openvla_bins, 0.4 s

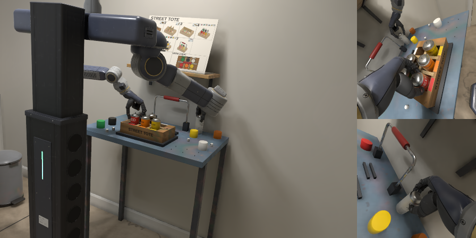R 125 -9 1547, -17 85 49, -21 -52 83, 40, tips 15 19 124, 24 73 125, 6 74 125, -10 40 65, -21 39 58. L -223 -13 1389, -9 96 26, -94 1 -35, 42, tips 14 -16 125, 24 -74 126, 5 -74 126, -10 -42 56, -22 -42 51. Base. Camera 460, 11 -96 -25

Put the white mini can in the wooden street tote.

130 97 88 128 128 128 61 129 134 126 128 123 127 128 123 127 128 128 126 128 129 127 128 123 127 128 128 128 151 129 132 128 128 122 128 129 122 128 128 128 134 129 130 133 128 128 128
